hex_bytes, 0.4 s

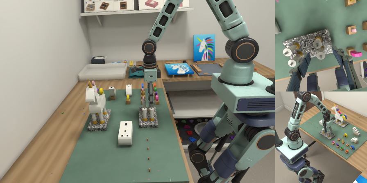R 47 456 869, 1 100 0, 0 0 100, 70. Base. Camera 547, -2 42 91, 100 4 0

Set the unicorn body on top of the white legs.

8187E26FD7FF7FE7C77E3800800800
